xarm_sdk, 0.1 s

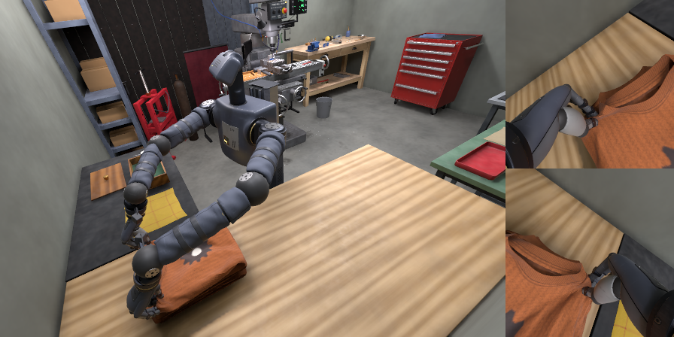R 637 113 887, -23 17 -96, 94 -20 -27, 0, tips 14 36 125, 19 51 126, 4 51 125, -13 47 122, -28 49 109. L 682 323 888, -29 -6 -96, -94 20 27, 0, tips 16 -35 124, 22 -50 126, 9 -52 126, -13 -48 122, -28 -49 110. Base. Camera 622 798 1576, -49 -64 -59, -75 66 -10
right.set_servo_cartesian([637.3, 112.7, 886.6, -164.4, -6.7, 76.1])
right.set_gripper_position(0)
right.move_thumb(14.4, 36.4, 124.9)
right.move_index(19.1, 51.4, 125.8)
right.move_middle(4.2, 51.2, 125.2)
right.move_ring(-12.9, 47.4, 121.8)
right.move_little(-27.7, 48.9, 108.7)
left.set_servo_cartesian([681.8, 323.5, 887.6, 164.2, -6.8, -100.4])
left.set_gripper_position(3)
left.move_thumb(15.5, -35.5, 124.4)
left.move_index(21.6, -49.9, 125.5)
left.move_middle(8.7, -51.7, 126.1)
left.move_ring(-12.7, -47.7, 122.3)
left.move_little(-28.0, -48.9, 109.5)
base.move(0.0, 0.0, 0.0)

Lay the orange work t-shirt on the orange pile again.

right.set_servo_cartesian([639.1, 111.8, 880.3, -162.0, -6.7, 75.8])
right.move_thumb(17.5, 58.1, 116.8)
right.move_index(19.4, 36.9, 120.0)
right.move_middle(4.6, 46.0, 122.6)
right.move_ring(-12.7, 47.4, 121.5)
right.move_little(-27.7, 49.4, 109.2)
left.set_servo_cartesian([683.9, 322.6, 881.2, 162.3, -6.5, -100.1])
left.set_gripper_position(0)
left.move_thumb(21.2, -77.6, 100.9)
left.move_index(17.9, -25.2, 112.6)
left.move_middle(4.7, -38.6, 118.5)
left.move_ring(-12.2, -46.9, 121.1)
left.move_little(-27.9, -48.8, 109.5)
base.move(-0.1, 0.0, 0.0)
